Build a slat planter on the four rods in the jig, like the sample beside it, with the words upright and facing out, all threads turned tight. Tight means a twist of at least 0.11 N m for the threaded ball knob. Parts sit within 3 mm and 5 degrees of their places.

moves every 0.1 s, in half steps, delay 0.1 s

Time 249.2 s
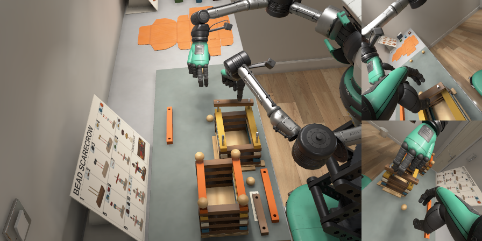C542 R500710545500600498486498401044t515517624i523576625m506576625r491540565l479539559e576668601 L528708517502600500502500400044t515483624i524424625m506424626r490459566l479461559e566682424

hold
L504512502500502508500t500497500i500502500m500504499
L506528500500502516500t500495500i500505500m500506499
L504536500t500495500e506508482
Re504490500 L502532500t500496500i500505500m500505500
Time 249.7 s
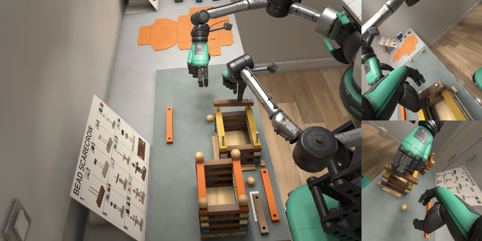C542 R500710545500600498486498401044t515517624i523576625m506576625r491540565l479539559e576668601 L528712517496600500501500400037t515479624i524427625m506428625r490459566l479461559e566683422

L500524500t500496500i500504500m500504500
L500520500t500496500i500504500m500504500
L500510500500500502500t500496500i500504500m500504500
Lt500496500i500504500m500504500
Lt500496500i500504500m500504500
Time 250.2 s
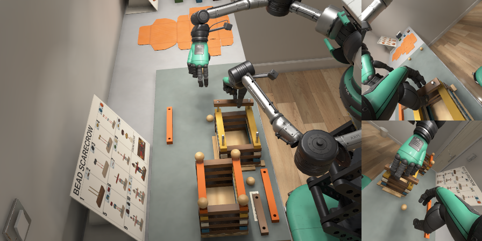C542 R500710545500600498486498401044t515517624i523576625m506576625r491540565l479539559e576666601 L528717517494600500501500400025t515474624i524434625m506435625r490459566l479461559e567684421

Lt500495500i500504500m500504500
Lt499500500i500505500m500504500
Lt500501500i500502500m500499500
Lt501489497i499503499m500504498l500500499
Lt502478493i499506497m500507496r500500497l500500498
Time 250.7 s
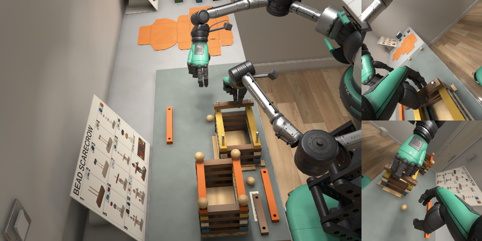C542 R500710545500600498486498401044t515517624i523576625m506576625r491540565l479539559e576666601 L528717517494600500501500400021t515473625i524438626m506438625r490459566l479461559e567684421

Lt502475492i498509497m500510496l502503499
Lt502477492i498510496
hold
Lm499510496l502501501
Li499510497l502501502
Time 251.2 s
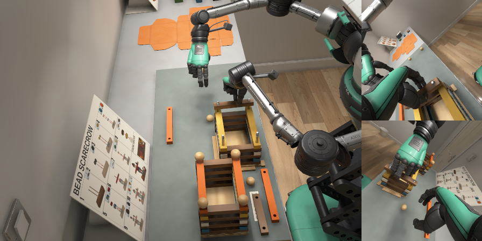C542 R500710545500600498486499401044t515517624i523576625m506576625r491540565l479539559e576666601 L528717517494600500501500400016t515470624i523438625m507438625r490460563l480464558e567684421

hold
hold
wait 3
L502508498504500502500
L502514496510500504500
L502520496
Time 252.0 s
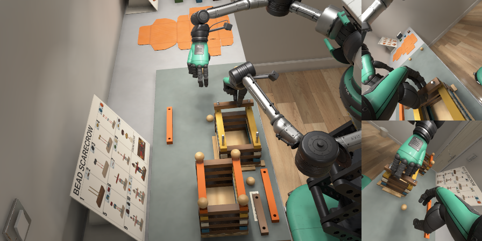C542 R500710545500600498486498401044t515517624i523576625m506576625r491540565l479539559e576666601 L528718516493600503501503400016t515469624i523438625m506438625r490460563l481465560e568686419

L500518498
L500516500
L500512500
hold
hold
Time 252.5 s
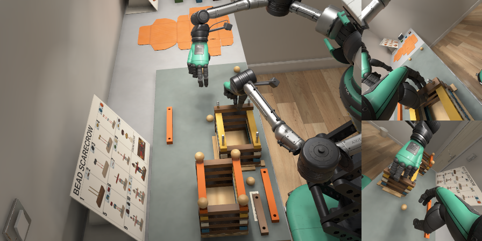C542 R500710545500600498486498401044t515517624i523576625m506576625r491540565l479539559e576666601 L528722516492600504501504400016t515469624i523438625m506438625r490460563l481465560e568688418

Lt502483495i499508498m500508497l500500501
L500498500t500494498i500503499m500503499l500500501
L500496500t500501500i500499500m500499500l501500500
L500492500t500501500i500499500l501500500
L502470498t500502500i500498500m500498500
L504448488502500500500t500502500i500498500m500498500
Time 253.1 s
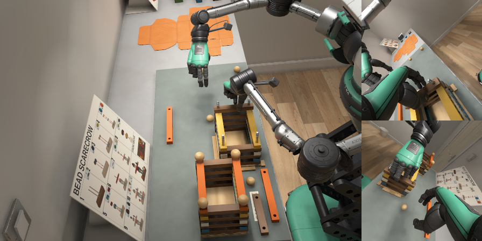C542 R500710545500600498486498401044t515517624i523576625m506576625r491540565l479539559e576666601 L528721516493600504501504400020t515471624i524436625m506437625r490460563l481465560e568688418

L510438446506500498500t500505500i500494500m500494500r500500501l500499500
L514444400510500496500t500510500i500489500m500489500r500500502e540494418
L518458374512498494500t500509500m500490500l499498501e558502400
L518470372512498494500r500500502l500499500e566508404
L520480376512498494500t500503500l500499500e572512412
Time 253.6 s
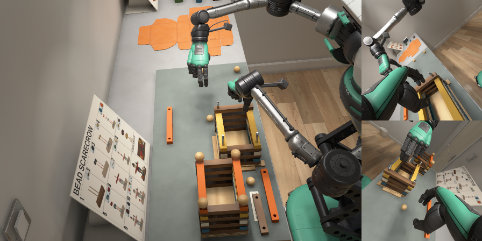C542 R500710545500600498486498401044t515517624i523576625m506576625r491540565l479539559e576667601 L531708497494599511503511401041t515481624i524425625m507425625r490459565l480464560e575686404

L520488378512500494500m500499500l500499500e576514422
L518500378512500494500e582510428
L518514378512500494500l500499500
L518534382512498494500l500499500
L516552388510498494500
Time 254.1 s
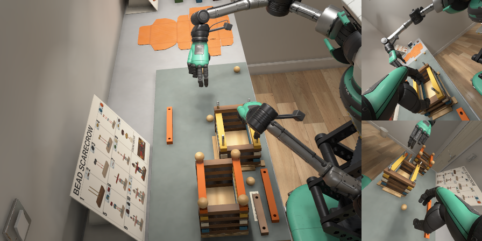C542 R500710545500600498486498401044t515517624i523576625m506576625r491540565l479539559e576667601 L536707467498597522504523403044t515483624i524424625m507424625r490459566l479463560e595689385

L514572402510500496500l500499500
L512586418508500496500
L508602448
L504610476l500499499e516512496
L502598494500500500500
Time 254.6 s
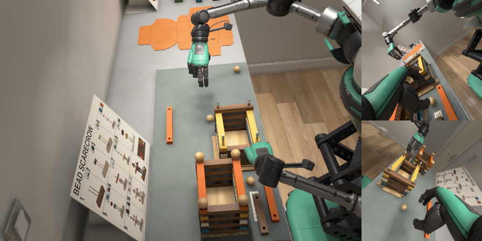C542 R500710545500600498486498401044t515517624i523576625m506576625r491540565l479539559e576667601 L540728447500596529506529405044t515483624i524424625m507424625r490459566l479462560e613692377

L500572498
L502540500
hold
hold
hold
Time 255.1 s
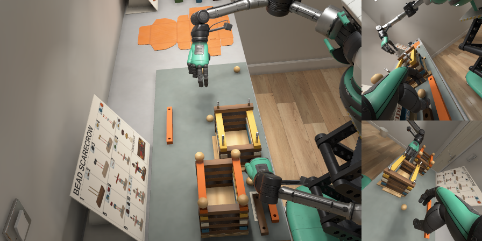C542 R500710545500600498486498401044t515517624i523576625m506576625r491540565l479539559e576667601 L540741446500596529506529405044t515483624i524424625m507424625r490459566l479461559e613694377

L500510502
L500522502
L500524500
L500518500
L500512500
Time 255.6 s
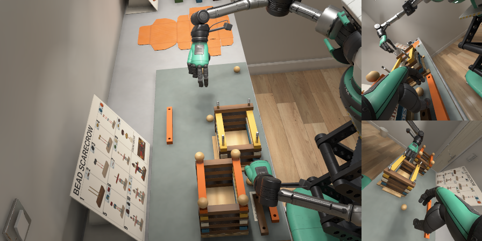C542 R500710545500600498486499401044t515517624i523576625m506576625r491540565l479539559e576667601 L540745447500596529506529405044t515483624i524424625m507424625r490459566l479461559e613695377

L502508502
L506506500
L510506500
L514504500
L516502500
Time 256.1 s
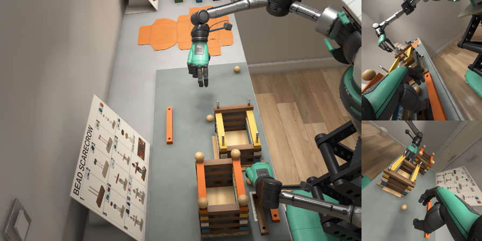C542 R500710545500600498486498401044t515517624i523576625m506576625r491540565l479539559e576667601 L541747447500596529506529405044t515483624i524424625m507424625r490459566l479461559e614696377

L514500500
L510500500
L516500500
L524498500
L520494500
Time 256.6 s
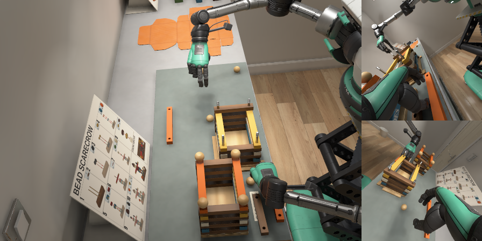C542 R500710545500600498486498401044t515517624i523576625m506576625r491540565l479539559e576667601 L545747447500596529506529404044t515483624i524424625m507424625r490459566l479461559e616694376

L506486500
L498470500
L498458500
L500468500
hold
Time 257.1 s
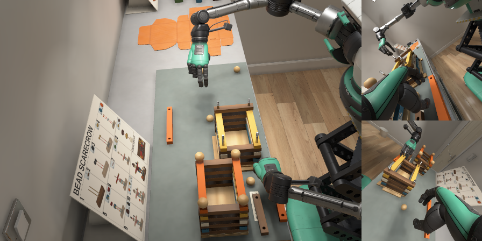C542 R500710545500600498486498401044t515517624i523576625m506576625r491540565l479539559e576667601 L546741447500596529506529404044t515483624i524424625m507424625r490459566l479461559e619692375

hold
hold
L498478484496484498500t500503500i500497500m500497500
L498454464490466498500t500508500i500491500m500491500
L496434444484448498500t500514500i500486500m500486500
L494432434482438496500t500517500i500484500m500484500
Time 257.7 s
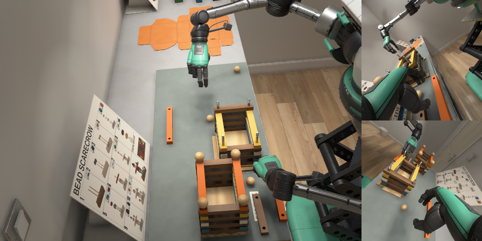C542 R499710545500600498486498401044t515517624i523576625m506576625r491540565l479539559e576667601 L545736443498597526517526405050t515485624i524421625m507421625r490459566l479461559e623688373

L490434426482430492500t500518500i500483500m500483500
L490442424484430490500t500515499m500486500
L490450426484430488500
L488460428486432486500i500497499
L490498436488440486500
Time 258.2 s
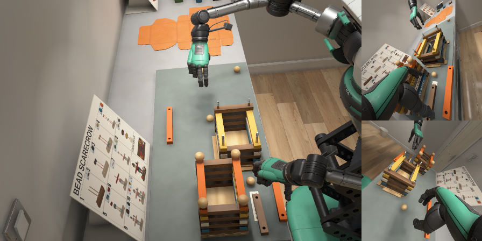C542 R500710545500600498486498401044t515517624i523576625m506576625r491540565l479539559e576667601 L543720423496600506573508432096t515510624i524398626m507397625r490459566l479461559e640675372

L492542448492452490500
R500500500 L496588472496472494500
L498610490
L502602500
L502574500
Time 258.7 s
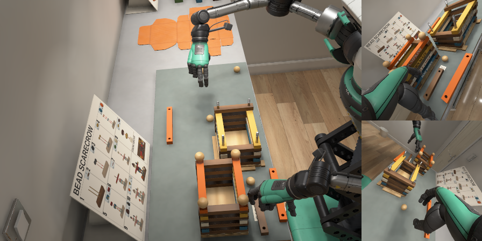C542 R500710545500600498486498401044t515517624i523576625m506576625r491540565l479539559e576667601 L542733413501600502589499455096t515510624i524396625m507396625r490459566l479461559e641674372

L502540500
hold
L500500500
hold
L500500500
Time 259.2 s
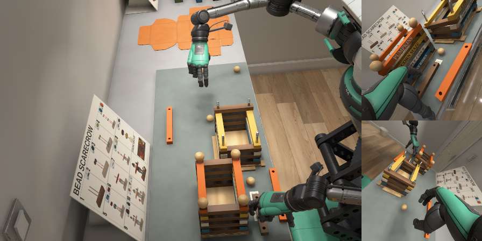C542 R500710545500600498486498401044t515517624i523576625m506576625r491540565l479539559e576667601 L542744413501600501589500455096t515510624i524396625m507396625r490459566l479461559e639676372

L500512500
L502522500
L502524500
L500518500
L500512500
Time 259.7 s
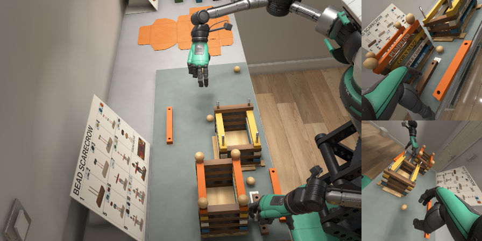C542 R500710545500600498486498401044t515517624i523576625m506576625r491540565l479539559e576667601 L542748413501600501589499455096t515510624i524396625m507396625r490459566l479461559e638676372

L504506500
L520502502
L536500502e532484502
L530494502e528488502
L510486500e510494502
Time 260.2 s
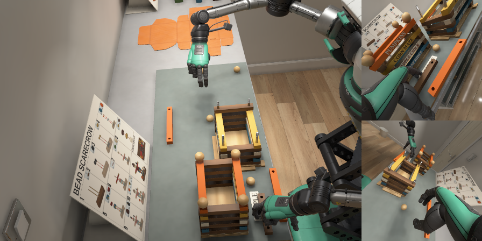C542 R500710545500600498486498401044t515517624i523576625m506576625r491540565l479539559e576667601 L547749414501600501589500455096t515510624i524396625m507396625r490459566l479461559e641675372

L500472500
L498460500
L498466500
hold
hold
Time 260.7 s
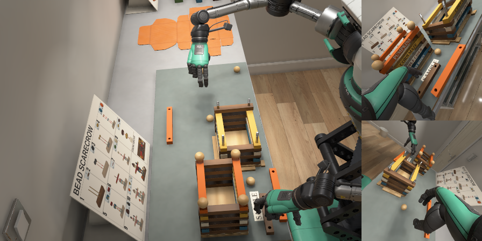C542 R500710545500600498486498401044t515517624i523576625m506576625r491540565l479539559e576667601 L547742414501600501589500455096t515510624i524396625m507396625r490459566l479461559e644673373

hold
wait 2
L500498500t500492501i500508501m500506500
L500496502t500486501i500514501m500511500
L500494502500498500500t500487500i500513500m500512500
L500494502500496500500t500490500i500511500m500512500
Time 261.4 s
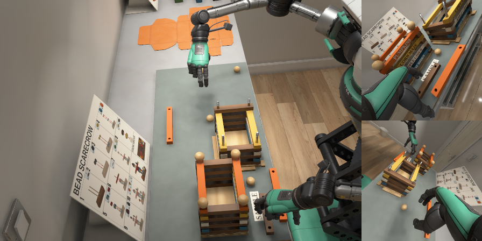C542 R500710545500600498486498401044t515517624i523576625m506576625r491540565l479539559e576667601 L547742414501600501589500455085t515503625i524404626m507402625r490459566l479461559e644673373

L498496504500496500500t500489500i500512500m500512500
L496498506500494500500t500486500i500512500m500512500
L496500508500492500500t500488500i500512500m500512500
L494500510500490500500t500490500i500512500m500512500
L494500512500486500500t500491500i500505500m500511500
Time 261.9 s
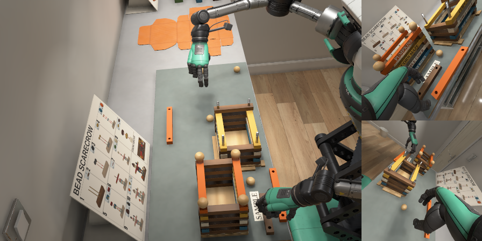C542 R500710545500600498486498401044t515517624i523576625m506576625r491540565l479539559e576667601 L546741415501600501591499459047t515484625i524423625m507421625r490459566l479461559e643673373

L492500514500484500500t500496500i500506500m500505500
L492500518498484500500t500497500i500503500m500504500
L490500518498482500500i500502500
L490500518500480500500t501490498i499505499m500506499r500500499l500500499
L488498520500480500500t500497500i500502500m500501500r499500500l500501500
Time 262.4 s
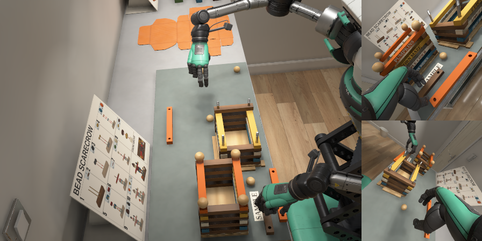C542 R500710545500600498486499401044t515517624i523576625m506576625r491540565l479539559e576667601 L544741419501600501596499472030t515477625i524432626m507432625r490459566l479461559e640676372

L488498520500480500500i500499500m500499500l500500501
L490498520500480502500i500498500r500500501l500500501
L490498518500480500500t500502500
L492498518500482500500t500501500
L492498516500484500500
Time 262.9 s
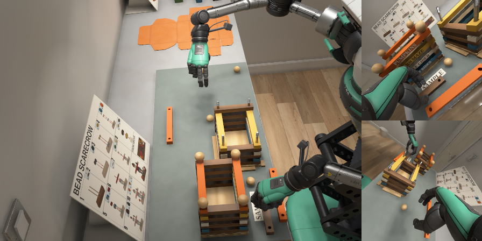C542 R500710545500600498486499401044t515517624i523576625m506576625r491540565l479539559e576667601 L541741423501600501599499489026t515474625i523433625m507432625r490460566l479461560e634680372

L494498512500486502500
L494498508500492500500
L496498506500496500500
hold
L500500500500498500500
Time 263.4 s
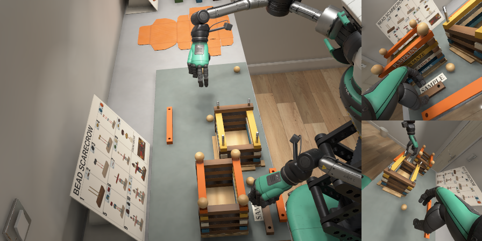C542 R500710545500600498486498401044t515517624i523576625m506576625r491540565l479539559e576667601 L539741426501600501600499499027t515474625i523433625m507432625r490460566l479461560e630683372

L502500500
hold
L502502500
L502512500
L502524500
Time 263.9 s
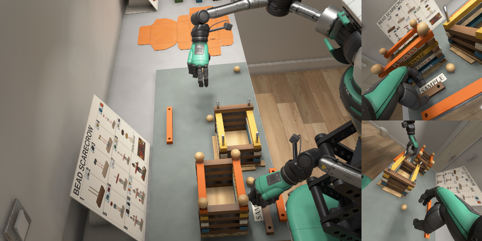C542 R500710545500600498486498401044t515517624i523576625m506576625r491540565l479539559e576667601 L540741426501600501600499500027t515474625i523433625m507432625r490460566l479461560e630683372

L500528500
L500526500
L500522500
L500518500
L500516500
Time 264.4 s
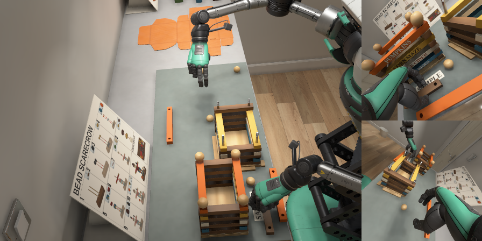C542 R500710545500600498486498401044t515517624i523576625m506576625r491540565l479539559e576667601 L540748426501600501600499500027t515474625i523433625m507432625r490460566l479461560e629685372

L502512500
L502508500
hold
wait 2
L498498500t500494500i500504500m500505500
hold
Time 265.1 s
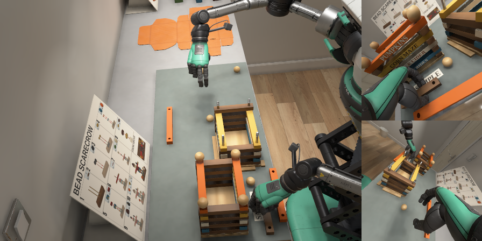C542 R500710545500600498486498401044t515517624i523576625m506576625r491540565l479539559e576667601 L540750426501600501600499500027t515474625i523433625m507432625r490460566l479461560e629685372

Lt500494500i500504500m500505500
Lt500500499i500499500
Lt501490497i500503499m499504498r500500499l500500499
Lt502480493i499508497m499508496r500500497l501500497
Lt503474490i498512496m499512494
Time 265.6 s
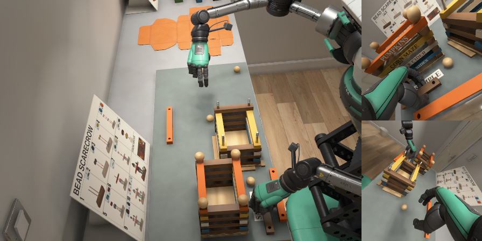C542 R500710545500600498486498401044t515517624i523576625m506576625r491540565l479539559e576667601 L540750426501600501600499500019t515470624i524435625m506437626r490460566l478461560e629685372

Lt502476491r500500497l501499497
Lr500500497l501500497
Lr500500497
Ll502502500
hold
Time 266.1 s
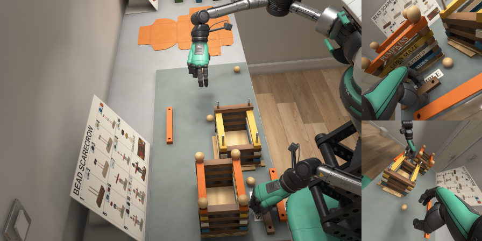C542 R500710545500600498486498401044t515517624i523576625m506576625r491540565l479539559e576667601 L540750426501600501600499500017t515468624i523436625m506437625r490460561l480461555e629685372

Ll501502501
Ll501502502
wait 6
L500466500
L500430500
L500396502
L500382506498504500500
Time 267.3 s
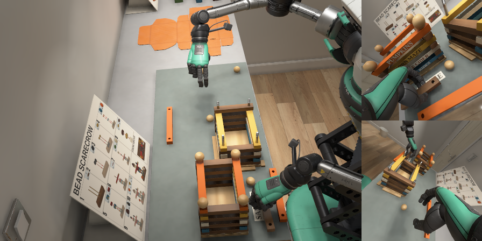C542 R500710545500600498486499401044t515517624i523576625m506576625r491540565l479539559e576667601 L539744426501600501600499500017t515468624i523436625m506437625r491460561l481464557e630684372

L496378522500522500500
L492386542500542498500
L488402560500558498500
L486418570500568500500e426520516
L484434576500574500500e416520522
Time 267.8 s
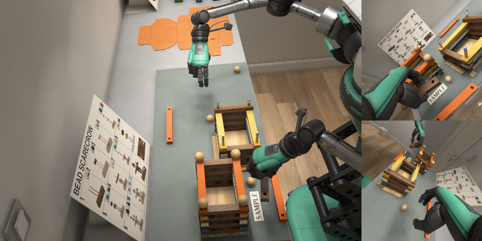C542 R500710545500600499486499401044t515517624i523576625m506576625r491540565l479539559e576667601 L538715434501600501597499475016t515468624i523436625m506437625r491460561l481464557e624684373

L484446576500576500500
L484456576500574500500
L484462576502574500500
L484480576502574500500
L486502576500574500500
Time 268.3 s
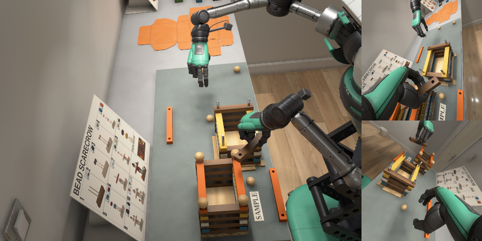C542 R500710545500600499486499401044t515517624i523576625m506576625r491540565l479539559e576667601 L534702453502600500562499421016t515468624i523436625m506437625r491460561l481464557e601689381

L486522576500574500500
L486532572500572500500
L488538556500556500500
L492536536500536502500e472510534
L498524516500518502500
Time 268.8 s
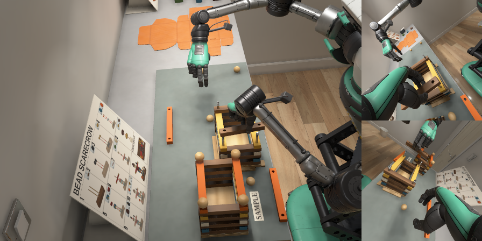C542 R499710545500600499486499401044t515517624i523576625m506576625r491540565l479539559e576667601 L530706471503600500505499400016t515468624i523436625m506437625r491460561l481464557e582695398

hold
hold
hold
L500500500
L500504500506500500500
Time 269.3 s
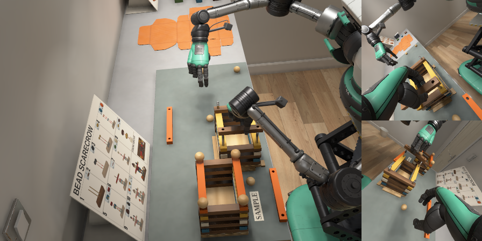C542 R500710545500600498486498401044t515517624i523576625m506576625r491540565l479539559e576667601 L530710473502600499497499400016t515468624i523436625m506437625r491460561l481464557e581695399

L500508498510498500500
L500512496512498500500
L500512496
L500512498
L500510500
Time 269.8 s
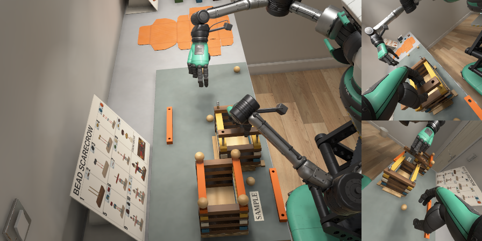C542 R500710545500600498486499401044t515517624i523576625m506576625r491540565l479539559e576667601 L529712473502600506498506400016t515468624i523436625m506437625r491460561l481464557e583698397

L500512500
L500512500
L500512500
L500510500
L502508500
